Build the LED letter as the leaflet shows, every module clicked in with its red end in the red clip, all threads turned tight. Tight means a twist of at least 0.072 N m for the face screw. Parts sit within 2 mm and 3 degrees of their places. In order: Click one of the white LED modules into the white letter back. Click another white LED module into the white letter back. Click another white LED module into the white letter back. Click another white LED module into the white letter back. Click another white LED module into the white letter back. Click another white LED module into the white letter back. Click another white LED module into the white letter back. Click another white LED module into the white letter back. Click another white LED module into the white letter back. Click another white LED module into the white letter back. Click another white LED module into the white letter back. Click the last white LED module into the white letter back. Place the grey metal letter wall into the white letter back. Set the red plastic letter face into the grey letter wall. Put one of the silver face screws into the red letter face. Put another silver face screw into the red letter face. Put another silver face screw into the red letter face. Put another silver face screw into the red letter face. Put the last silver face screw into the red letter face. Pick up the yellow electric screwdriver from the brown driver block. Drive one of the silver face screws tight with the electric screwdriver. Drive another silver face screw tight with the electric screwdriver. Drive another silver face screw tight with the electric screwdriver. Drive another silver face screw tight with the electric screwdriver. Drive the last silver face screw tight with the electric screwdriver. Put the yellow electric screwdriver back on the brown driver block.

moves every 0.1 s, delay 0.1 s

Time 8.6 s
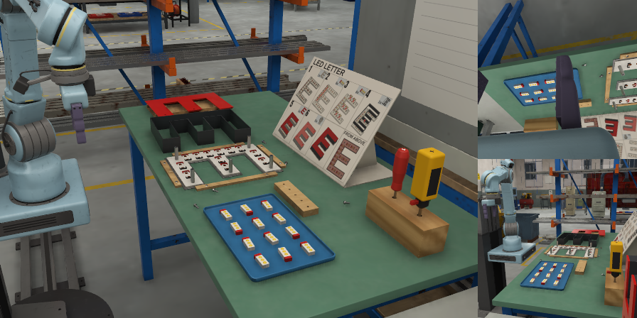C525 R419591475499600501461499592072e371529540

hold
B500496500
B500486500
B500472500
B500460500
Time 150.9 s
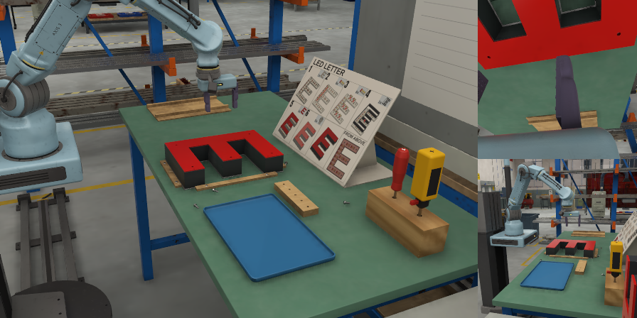C525 R481613571501600501408501462072e413518551

R500495500e502492499
hold
hold
hold
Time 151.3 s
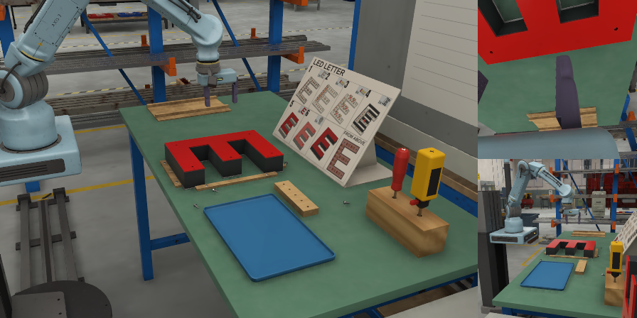C525 R481611571501600501408501462072e414516551

hold
R506502506500510500460
R512504513500522500460
R517507519500532500460
R521508522501539500460
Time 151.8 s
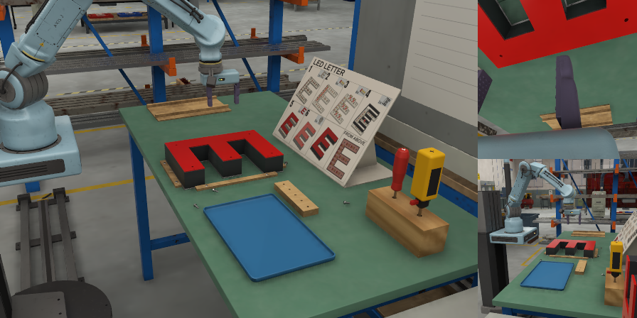C525 R485613576501600500401501490049e417519556

R523509524501543500467
R523509523500543500500
R522509524500543500500
R522509524500543500500
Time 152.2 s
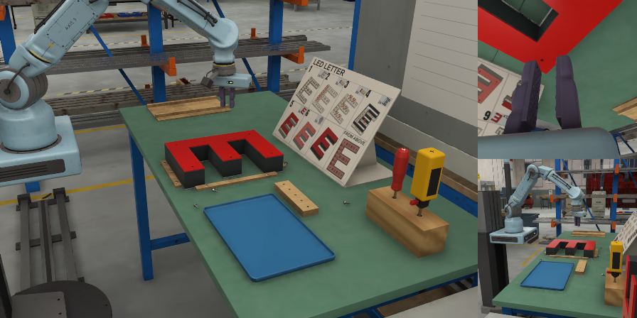C525 R494616585501600500411501545016e425526568

R522509524500542500500
R523509524501543500500
R523509524501543500500
R522509523501542500500
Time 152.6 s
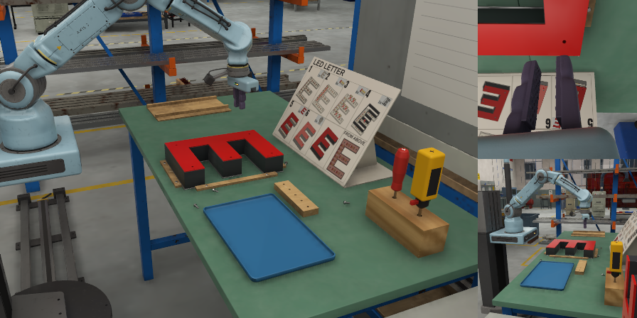C525 R504620595500600500456500590016e432535580

R522509524501543500500
R523510524500543500500
R523513523500543500500
R522517523501542500500
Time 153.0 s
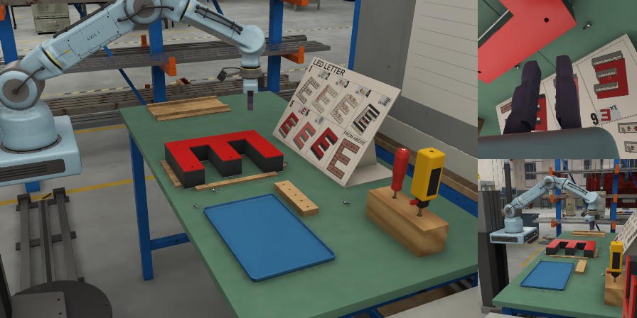C525 R514625606500600499519501598016e438549591

R521523521501539500500
R519530519501535500500
R514537514501526500500
R509540509501516500500
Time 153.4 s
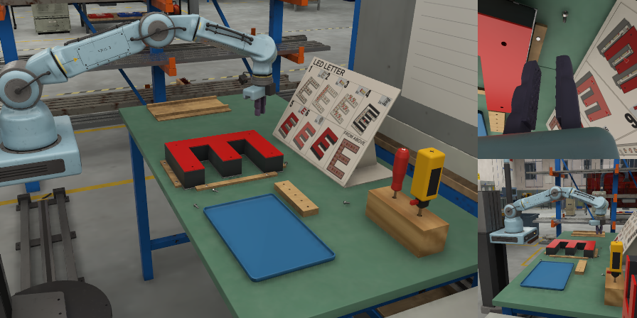C525 R522636615500600500568500573016e444569598

R505535504500508500500
R502527502
R500515500
hold
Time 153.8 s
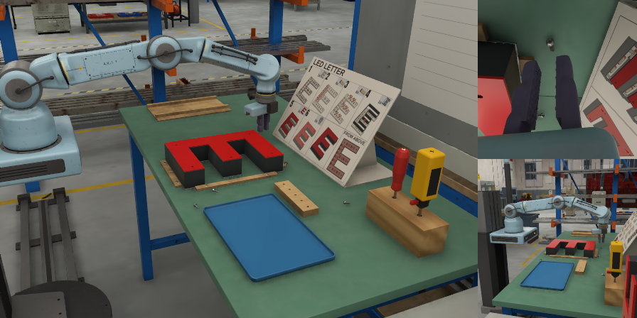C525 R524650616500600500576500565016e446579599

hold
hold
R499507500500501500500
R499513500500502500500
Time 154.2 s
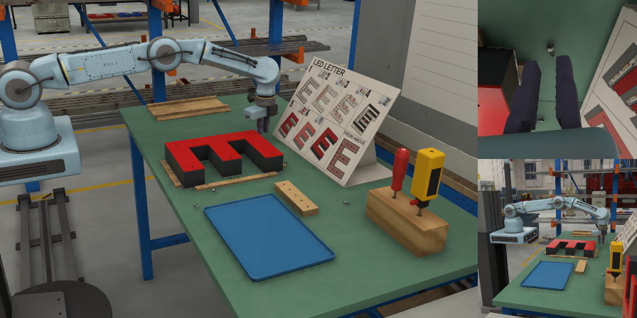C525 R524651616500600500576500565016e446579599

R499515500
R500512500
R500509500
R500506500
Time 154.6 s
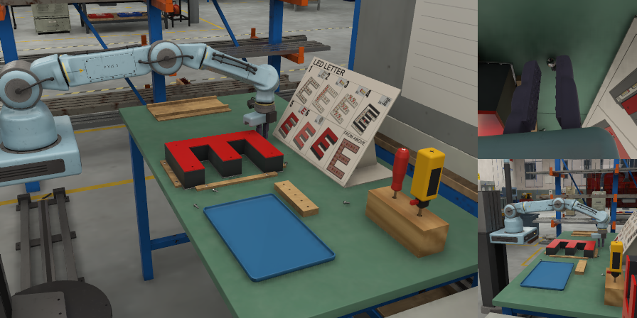C525 R523656616500600500577500564016e447582599

R500504499
R500504500
R500504500
R500503500
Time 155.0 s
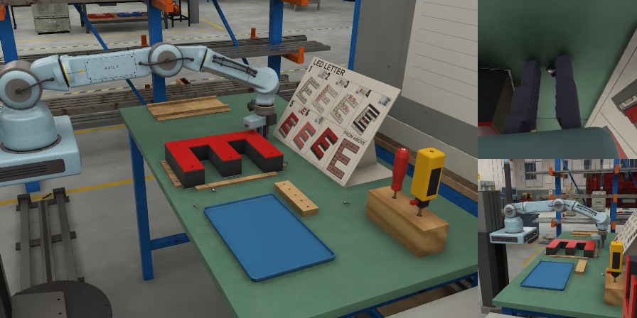C525 R523658616500600500577500564016e447583599

R500502500
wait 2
R500500499
R499500498
R499500498
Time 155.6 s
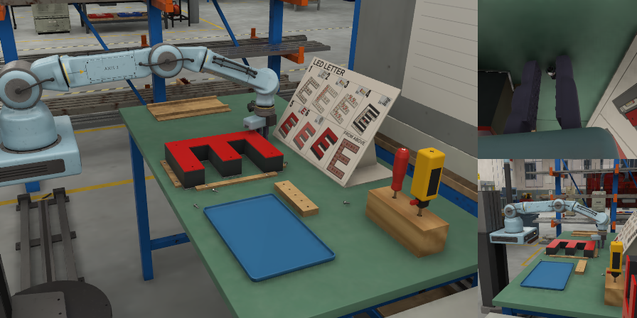C525 R523658616500600500577500564016e447583599

R499500498
hold
hold
hold
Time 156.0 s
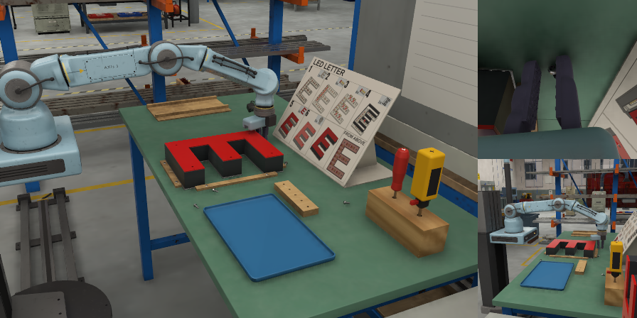C525 R523658615500600500577500564016e447582598

R500500500500500500491
hold
hold
hold
hold
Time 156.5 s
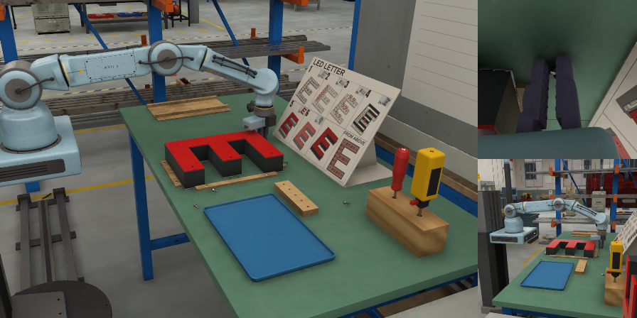C525 R523658615500600500577500564008e447582598

R500500500500500500497
hold
hold
R500487500
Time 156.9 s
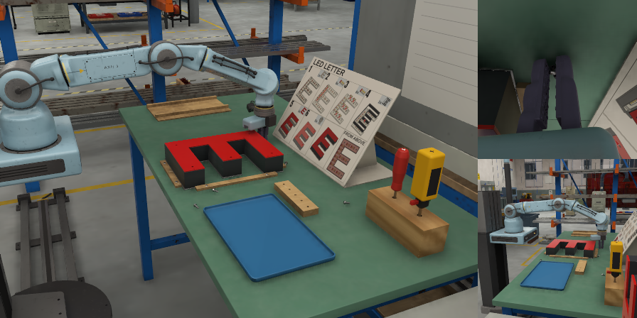C525 R523658615500600500577500564007e447582598

R500473500
R499459500
R497453499501498501500
R487455495504488504500
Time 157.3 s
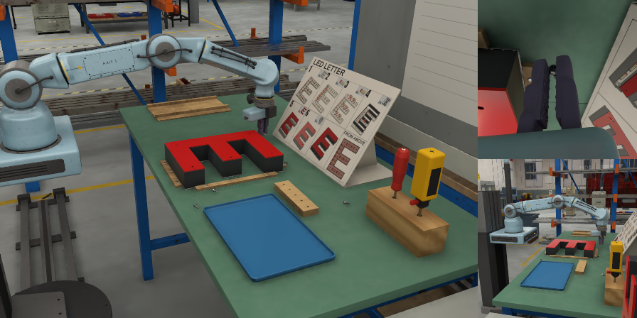C525 R522642615500600500576500565007e445571598

R477465490507476509500
R469480486509468513500
R464493484509463516500
R461499482507461518500
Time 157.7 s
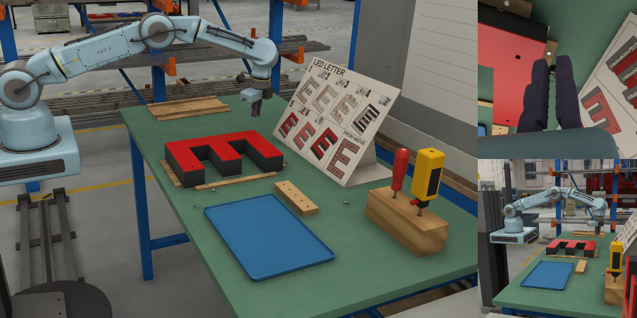C525 R512633611484598508547501588007e443559590

R462499482504461518500
R462500481501461519500
R462500479499461519500
R464500479496461519500
